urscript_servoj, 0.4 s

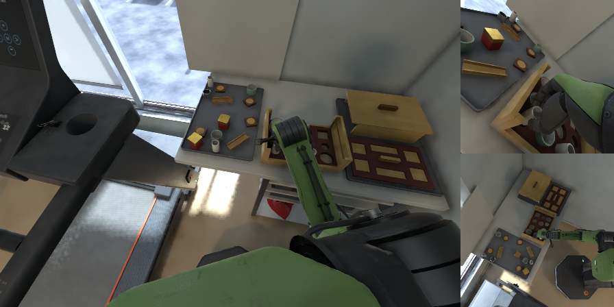R joints 5 20 121 -94 19, 469 -292 79, -5 -15 -99, 95 -31 0, 23, tips 15 27 124, 24 64 125, 6 65 125, -10 43 56. Torso joints 708. Base. Camera 118 -18 650, 52 -14 -84, -26 -97 0
servoj([0.0930, 0.3501, 2.1177, -1.6444, 0.3335])
rq_move(194)
set_thumb([0.015, 0.027, 0.124])
set_index([0.024, 0.064, 0.125])
set_middle([0.006, 0.065, 0.125])
set_ring([-0.010, 0.043, 0.056])
set_torso([0.708])
set_base([0.000, 0.000, 0.0000])

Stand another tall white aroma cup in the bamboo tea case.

servoj([0.0686, 0.3514, 2.1019, -1.5970, 0.3475])
rq_move(235)
set_thumb([0.016, 0.036, 0.122])
set_index([0.023, 0.061, 0.125])
set_middle([0.006, 0.060, 0.123])
set_base([0.000, 0.000, -0.0001])
